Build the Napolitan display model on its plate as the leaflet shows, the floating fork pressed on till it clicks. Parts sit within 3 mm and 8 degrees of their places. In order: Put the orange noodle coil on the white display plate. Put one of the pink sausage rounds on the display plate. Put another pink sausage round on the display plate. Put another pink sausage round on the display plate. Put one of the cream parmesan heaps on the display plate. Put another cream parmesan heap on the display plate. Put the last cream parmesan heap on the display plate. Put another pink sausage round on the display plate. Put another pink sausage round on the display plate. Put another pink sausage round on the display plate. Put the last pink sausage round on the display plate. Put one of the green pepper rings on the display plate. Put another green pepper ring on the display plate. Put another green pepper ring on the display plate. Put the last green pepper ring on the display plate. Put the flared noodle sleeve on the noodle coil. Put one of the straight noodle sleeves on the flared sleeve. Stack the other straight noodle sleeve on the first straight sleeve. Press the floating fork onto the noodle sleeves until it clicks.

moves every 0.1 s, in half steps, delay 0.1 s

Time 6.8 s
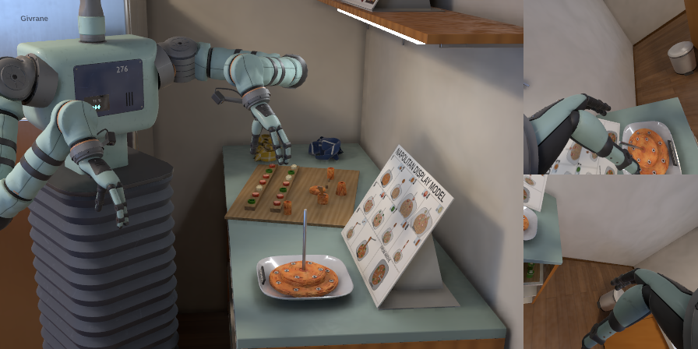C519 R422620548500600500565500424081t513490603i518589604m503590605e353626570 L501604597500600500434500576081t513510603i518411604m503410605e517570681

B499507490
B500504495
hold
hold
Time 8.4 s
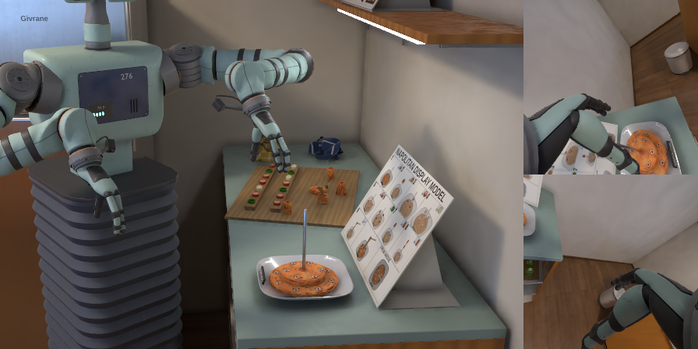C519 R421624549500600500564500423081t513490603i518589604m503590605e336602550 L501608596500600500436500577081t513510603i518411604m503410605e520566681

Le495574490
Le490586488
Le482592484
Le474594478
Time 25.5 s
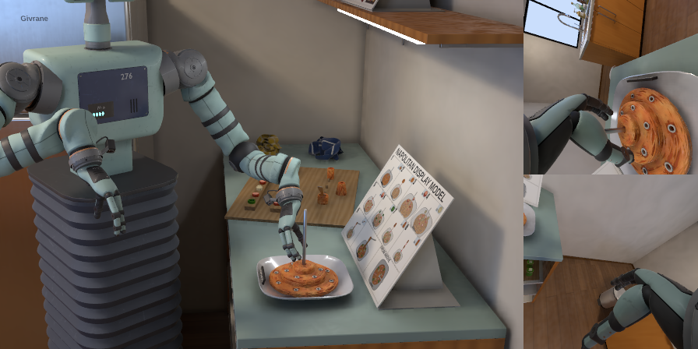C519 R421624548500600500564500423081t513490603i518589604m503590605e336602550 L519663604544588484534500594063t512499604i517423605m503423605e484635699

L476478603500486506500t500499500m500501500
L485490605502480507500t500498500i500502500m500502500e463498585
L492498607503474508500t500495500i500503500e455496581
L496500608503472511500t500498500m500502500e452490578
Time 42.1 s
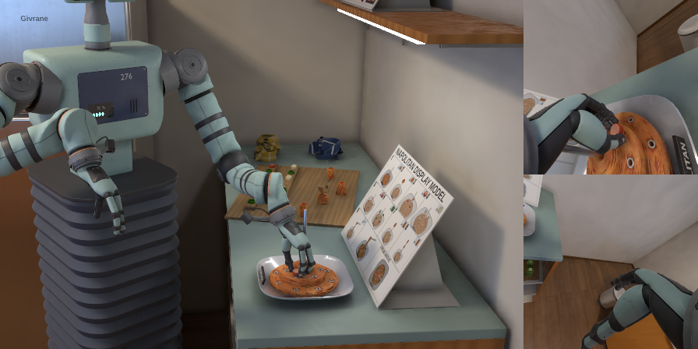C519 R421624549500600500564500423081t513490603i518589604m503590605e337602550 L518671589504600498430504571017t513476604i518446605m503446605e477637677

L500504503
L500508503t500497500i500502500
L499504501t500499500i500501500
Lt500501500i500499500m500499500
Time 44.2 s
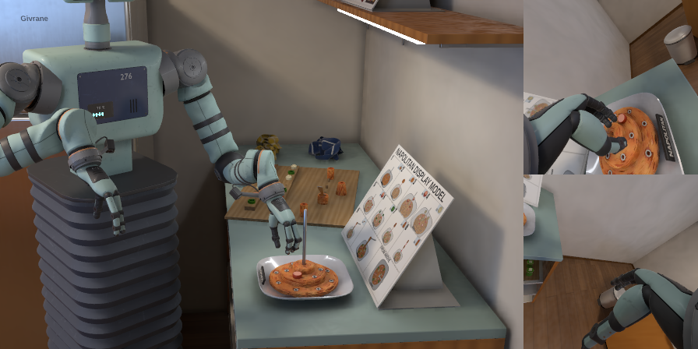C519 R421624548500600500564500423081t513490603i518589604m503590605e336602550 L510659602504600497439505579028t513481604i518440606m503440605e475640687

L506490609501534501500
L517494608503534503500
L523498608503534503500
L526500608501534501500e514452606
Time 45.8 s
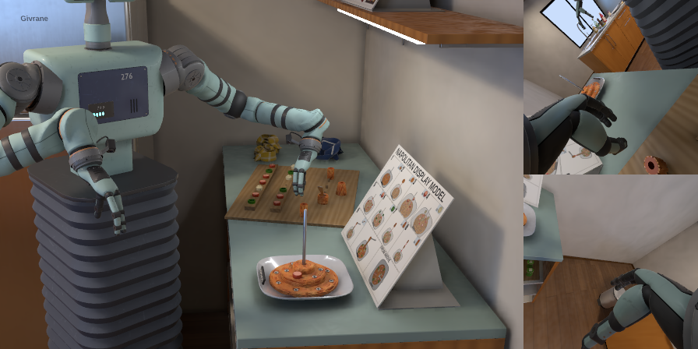C519 R421624549500600500564500423081t513490603i518589604m503590605e337602550 L525659696500600498531502595030t513482604i518439605m503439605e475609754

L488500611503518500500
L482498608503514500500
L478498607503512500500
L473500606503510500500
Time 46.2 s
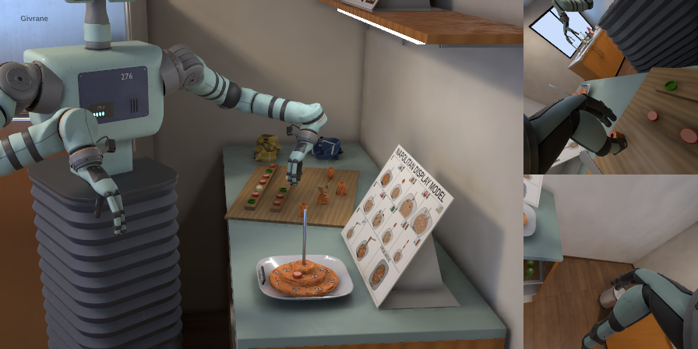C519 R421624549500600500564500423081t513490603i518589604m503590605e337602550 L522659723500600499544501590030t513482604i518439605m503439605e467601762

L469500605501508501500
L466500605501508501500e468484517
L463500605503506500500e471490514
L463500605503506500500
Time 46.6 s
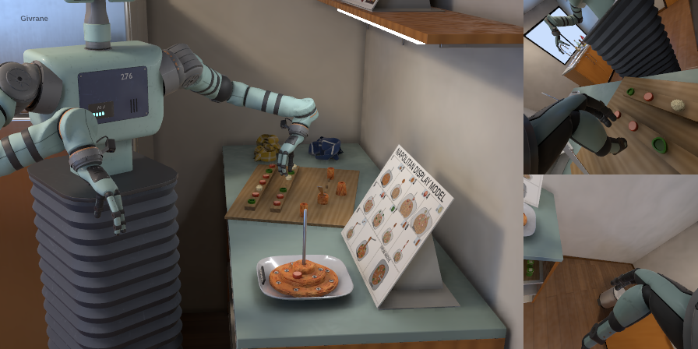C519 R421624549500600500564500423081t513490603i518589604m503590605e337602550 L516660743500600499549501587030t513482604i518439605m503439605e462598766

L465500603501506501500
L465502603501506501500
L465506603503506500500
L464512598503506500500
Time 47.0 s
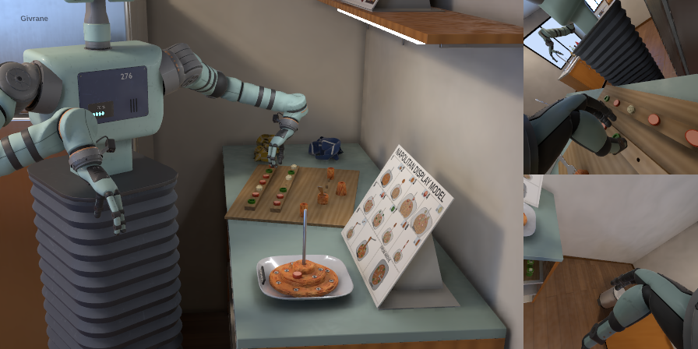C519 R421624549500600500564500423081t513490603i518589604m503590605e337602550 L509661766500600499553501585030t513482604i518439605m503439605e458595768

L468520591503506500500
L475530572503504500500
L482536549503504500500
L491530527
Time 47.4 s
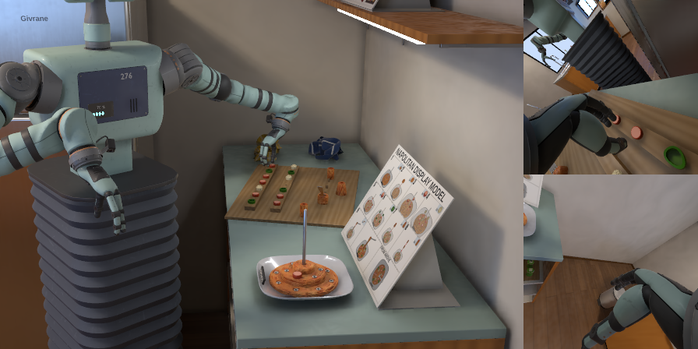C519 R421624549500600500564500423081t513490603i518589604m503590605e337602550 L503667784500600499556501583030t513482604i518439605m503439605e461597766

L495522512
hold
L499500499
hold
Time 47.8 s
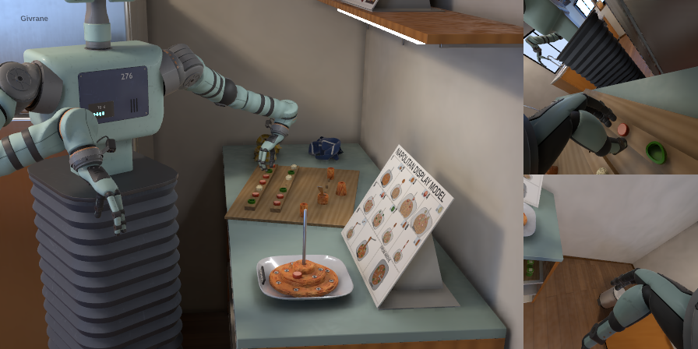C519 R421624549500600500564500423081t513490603i518589604m503590605e337602550 L502671786500600500557500582030t513482604i518439605m503439605e465601763

hold
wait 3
L497496497
hold
hold
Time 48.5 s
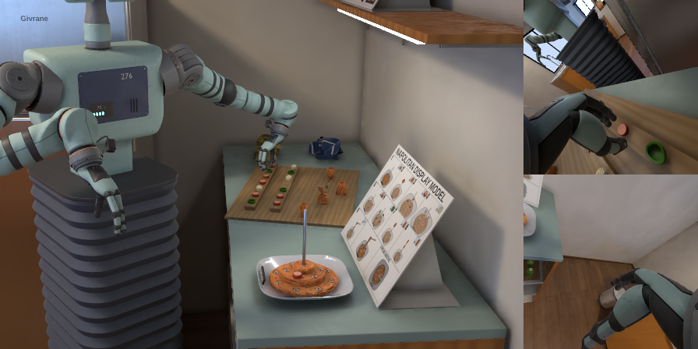C519 R421624549500600500564500423081t513490603i518589604m503590605e337602550 L502671786500600500556500583030t513482604i518439605m503439605e465601763

hold
hold
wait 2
L495506493
L494516489i500501500
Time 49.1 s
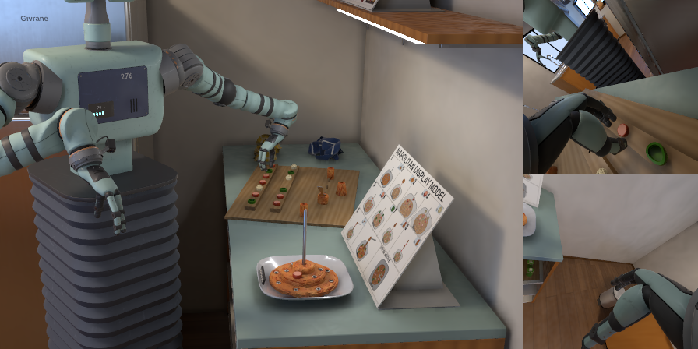C519 R421624549500600500564500423081t513490603i518589604m503590605e337602550 L502672786500600500556500583030t513482604i518439605m503439605e464601763

L494520489
L494520492t500499500m500501500
L497516494t500496499
L497510497t500499500
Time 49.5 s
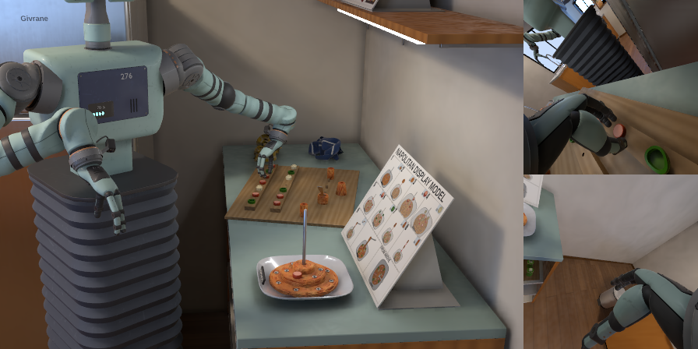C519 R421624549500600500564500423081t513490603i518589604m503590605e337602550 L501676784500600500556500583029t513482604i518440605m503440605e464604762

hold
L499498499
Lt500498500i500501500m500503500
Lt500496500i500504500m500505500
Lm500505500
Lt500496500m500505500
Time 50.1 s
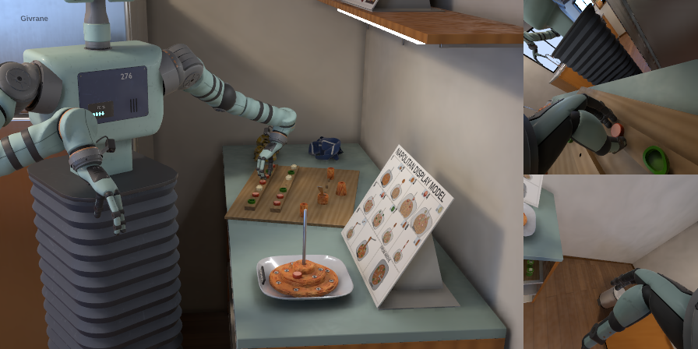C519 R421624549500600500564500423081t513490603i518589604m503590605e337602550 L501678784500600500557500583023t513479604i518442605m503443605e465605761

Lt500496500i500503500m500505500
Lt500496500i500503500m500505500
Lt500501500i500504501m500505500
Lt500499499i500499500m500501499
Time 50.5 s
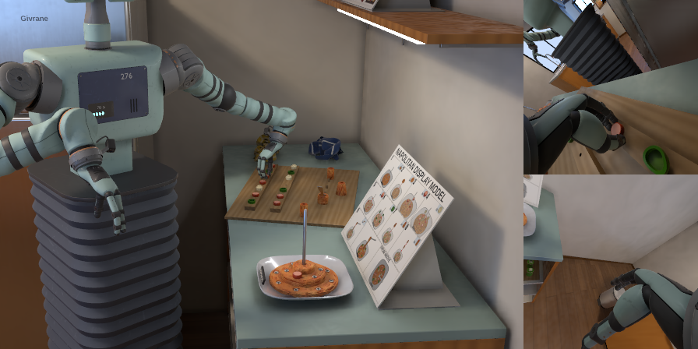C519 R421624549500600500564500423081t513490603i518589604m503590605e337602550 L501677784500600500557500583018t513477605i518445605m503448606e465605761

Lt500494499i500501500m500501499
Li500500499
Lt500493499i500501500
L499488499i500503499m500503499
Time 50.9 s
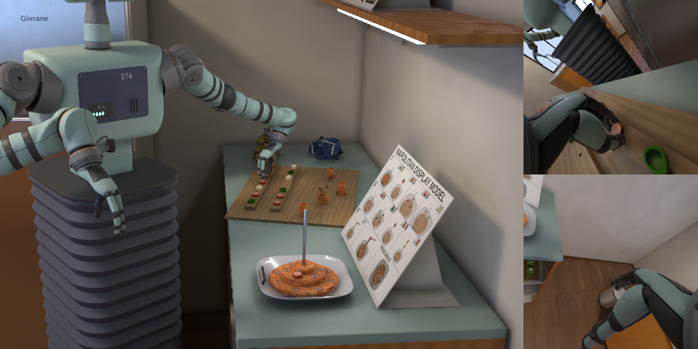C519 R421624549500600500564500423081t513490603i518589604m503590605e337602550 L501677784500600500557500583017t513476605i518445605m503448605e465605761

L499476499
L501462487500498500500
L504456469500496500500
L509460437500494500500
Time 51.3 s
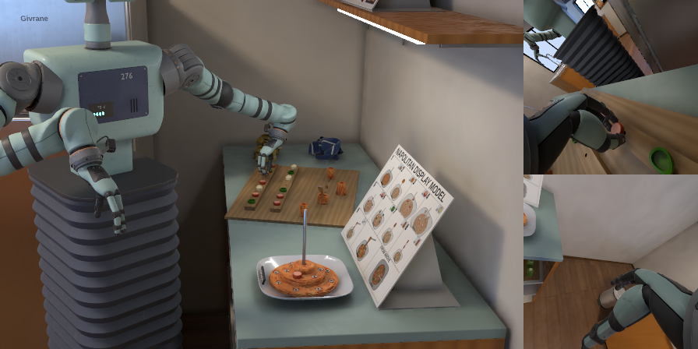C519 R421624549500600500564500423081t513490603i518589604m503590605e337602550 L501673783500600500556500583016t513476605i518445605m503448605e461602764

L515466410497490500500
L515474397497488500500
L517484393497490500500
L517490393497490500500
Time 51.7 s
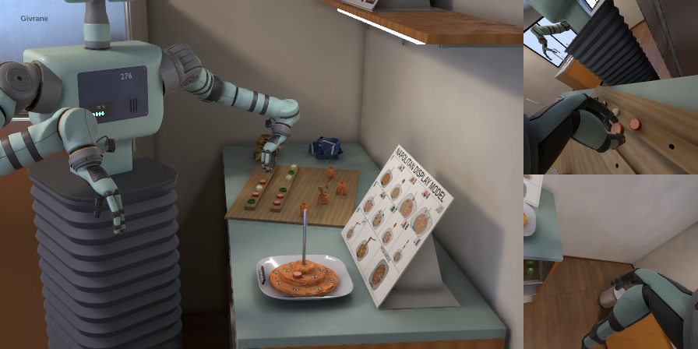C519 R421624549500600500564500423081t513490603i518589604m503590605e337602550 L504666765500600501550499586016t513476605i518445605m503448605e453598768

L520492393497488500500e497520492
L520492393497488500500e502524489
L517492393497488500500e508522488
L518492392499488499500e512522487
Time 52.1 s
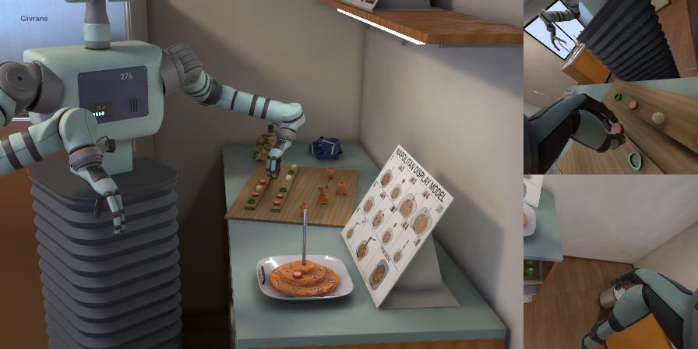C519 R421624549500600500564500423081t513490603i518589604m503590605e337602550 L508665742499600501543499590016t513476605i518445605m503448605e452602766

L518492394499488499500e521524484
L518490394497488500500e526526481
L520492393497488500500
L520492393499488499500
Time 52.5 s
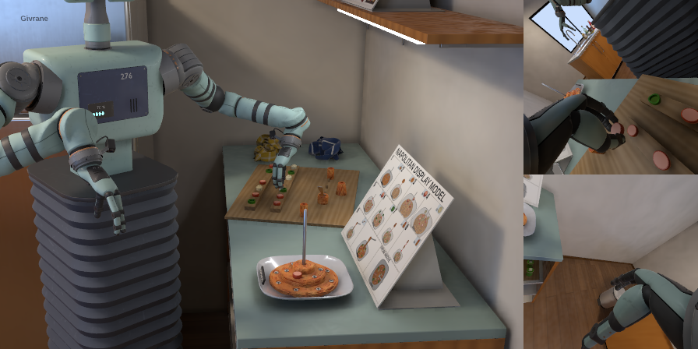C519 R421624549500600500564500423081t513490603i518589604m503590605e337602550 L512664719499600501535499594016t513476605i518445605m503448605e457607763

L518492392499488499500
L517492393499490499500
L518490394499490499500e545530460
L520490393499488499500
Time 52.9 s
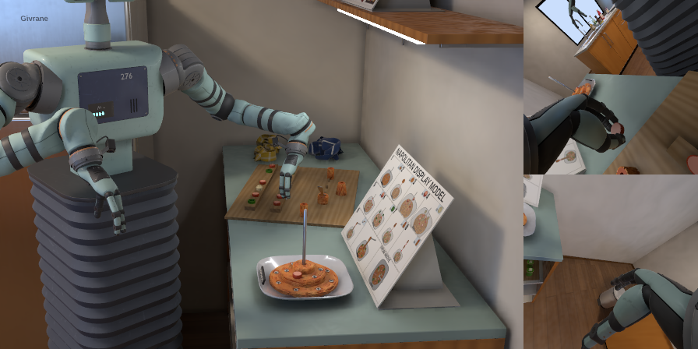C519 R421624549500600500564500423081t513490603i518589604m503590605e337602550 L516663695500600501527499596016t513476605i518445605m503448605e466612757

L520490393499488499500
L518490394499488499500
L518490394499488499500e547528437
L520490393499488499500e545530430
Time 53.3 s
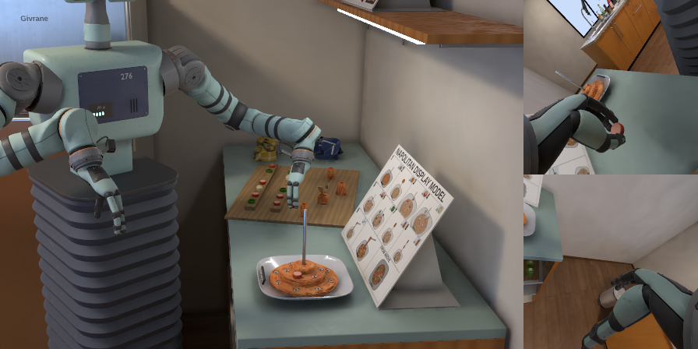C519 R421624549500600500564500423081t513490603i518589604m503590605e337602550 L520662672499600501519499598016t513476605i518445605m503448605e478617746

L518492394499488499500
L517492393499488499500
L517490393497490497500
L518488394497490497500e533520411
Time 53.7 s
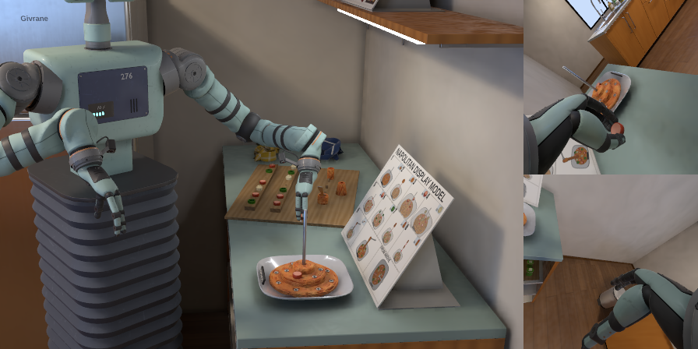C519 R421624549500600500564500423081t513490603i518589604m503590605e337602550 L524661648499600501510499600016t513476605i518445605m503448605e488622730

L518490394499488499500
L518492394499488499500
L518492394499488499500
L517498399499488499500
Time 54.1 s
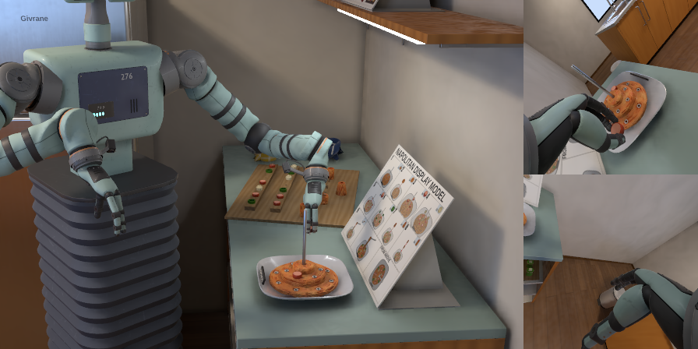C519 R421624549500600500564500423081t513490603i518589604m503590605e337602550 L528660625499600501502499600016t513476605i518445605m503448605e495625710

L516504406499490499500
L512512422500492497500
L509518443498492496500
L504518466
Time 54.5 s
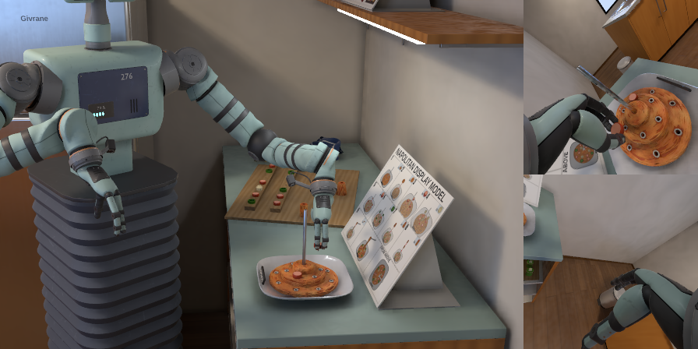C519 R421624548500600500564500423081t513490603i518589604m503590605e337602550 L532662604499600501494499600016t513476605i518445605m503448605e498624690

L502516486
L501510496
hold
hold
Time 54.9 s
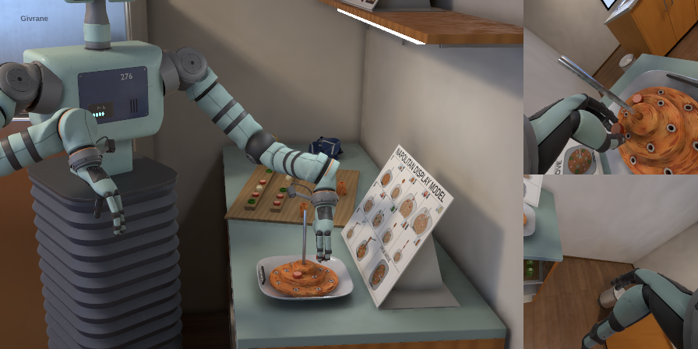C519 R421624549500600500564500423081t513490603i518589604m503590605e336602550 L533666599500600500492500600016t513476605i518445605m503448605e497625685

hold
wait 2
L497496503e494504495
hold
hold
